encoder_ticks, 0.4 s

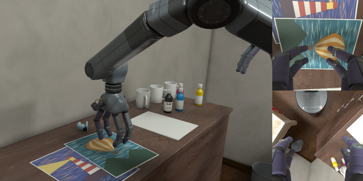R joints 103 19 -82 104 105 -98 -3, 527 95 275, 0 0 -100, 0 100 0, 151, tips 22 -87 176, 22 87 176, -22 87 176, -22 -87 176. L joints 30 120 -73 86 -56 57 1, 311 754 45, 0 0 -100, 76 65 0, 60, tips 22 39 176, 22 -39 176, -22 -39 176, -22 40 176. Torso joints 619. Camera -553 767 466, 96 -10 -26, -9 -99 5
3219,2262,1111,3228,3240,929,2013,151,22,-87,176,22,87,176,-22,87,176,-22,-87,176,2387,3416,1218,3030,1416,2700,2061,60,22,39,176,22,-39,176,-22,-39,176,-22,40,176,619

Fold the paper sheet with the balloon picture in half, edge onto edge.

3219,2263,1111,3228,3240,929,2013,151,22,-87,176,22,87,176,-22,87,176,-22,-87,176,2383,3397,1201,3021,1416,2679,2056,60,22,40,176,22,-40,176,-22,-40,176,-22,40,176,619
